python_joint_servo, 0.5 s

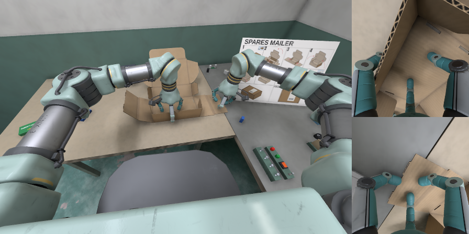R joints 83 50 -87 89 -119 100 95, 532 -296 4, 0 13 -99, -4 99 13, 38, tips 0 -29 133, 23 13 133, -23 13 132. L joints 86 9 -89 85 -127 109 104, 490 -27 18, -4 -1 -100, 46 89 -3, 82, tips 0 49 146, 42 -25 146, -42 -25 146. Torso joints 254. Base. Head -6 52. Camera 95 -10 482, 61 -6 -79, -11 -99 0
right.servo_j([1.452, 0.869, -1.511, 1.548, -2.084, 1.753, 1.657])
right.gripper.move(0.038)
right.move_thumb(0.000, -0.029, 0.133)
right.move_index(0.023, 0.013, 0.133)
right.move_middle(-0.023, 0.013, 0.132)
left.servo_j([1.504, 0.149, -1.550, 1.484, -2.213, 1.910, 1.810])
left.gripper.move(0.082)
left.move_thumb(0.000, 0.049, 0.146)
left.move_index(0.042, -0.025, 0.146)
left.move_middle(-0.042, -0.025, 0.146)
torso.move(0.254)
base.move(0.000, 0.000, 0.000)
head.move(-0.106, 0.906)

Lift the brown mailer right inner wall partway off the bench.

right.servo_j([1.431, 0.904, -1.436, 1.508, -1.954, 1.736, 1.573])
right.gripper.move(0.024)
right.move_thumb(0.000, -0.023, 0.133)
right.move_middle(-0.023, 0.013, 0.133)
left.servo_j([1.484, 0.139, -1.565, 1.443, -2.202, 1.908, 1.783])
left.gripper.move(0.083)
left.move_thumb(0.000, 0.044, 0.147)
left.move_index(0.041, -0.023, 0.147)
left.move_middle(-0.051, -0.022, 0.148)
